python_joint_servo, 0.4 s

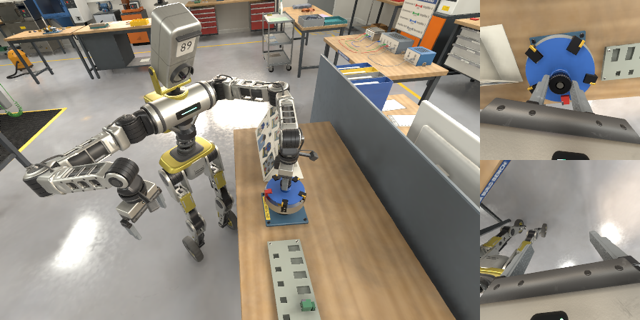R joints 95 78 -80 116 -83 102 16, 360 -349 1102, 0 0 -100, 39 -92 0, 110. L joints 95 19 -96 68 96 -88 -102, 543 98 1044, 0 0 -100, 49 -87 0, 41. Torso joints 484. Base. Camera 865 -388 1688, -57 48 -67, 69 72 -7
right.servo_j([1.652, 1.369, -1.403, 2.033, -1.447, 1.784, 0.277])
right.gripper.move(0.110)
left.servo_j([1.663, 0.329, -1.679, 1.179, 1.684, -1.531, -1.787])
left.gripper.move(0.041)
torso.move(0.484)
base.move(0.000, 0.000, 0.000)

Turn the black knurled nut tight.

right.servo_j([1.651, 1.368, -1.403, 2.034, -1.447, 1.784, 0.278])
left.servo_j([1.652, 0.334, -1.660, 1.184, 1.661, -1.541, -2.601])
left.gripper.move(0.001)
